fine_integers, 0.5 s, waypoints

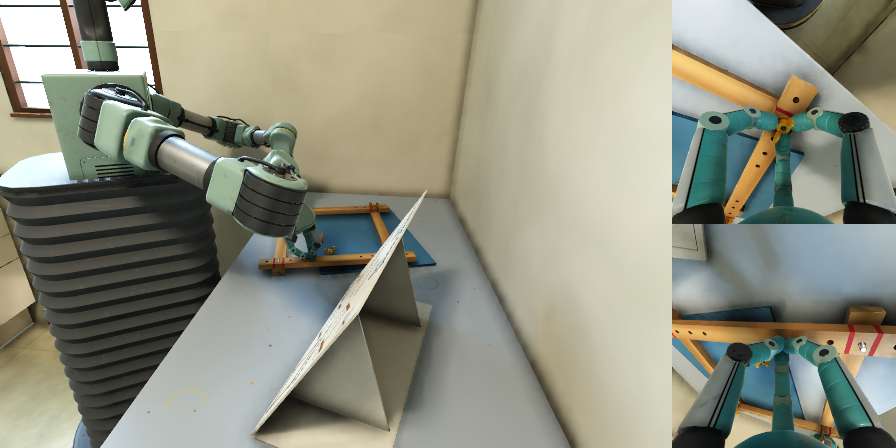R 416 -234 44, 31 1 -95, -54 82 -17, 0, tips 0 -6 146, 3 3 145, -7 1 146. L 457 111 33, -3 -6 -100, -60 80 -3, 15, tips 0 16 132, 15 -8 133, -11 -8 132. Base. Camera 131 -1026 500, 38 83 -41, 91 -40 1
41631,-23444,4374,-8470,27021,-1198,0,0,-635,14595,277,344,14500,-703,87,14607,45657,11110,3313,9725,-29351,804,1460,0,1571,13211,1491,-767,13256,-1094,-779,13240,0,0,0

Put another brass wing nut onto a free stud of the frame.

41532,-23601,4040,-8444,27113,-1238,1540,0,866,13692,-1425,-851,13200,1392,-814,13210,45726,10855,3221,9746,-29357,781,47,0,1114,12956,290,-130,12259,-584,-681,13008,-7,5,7
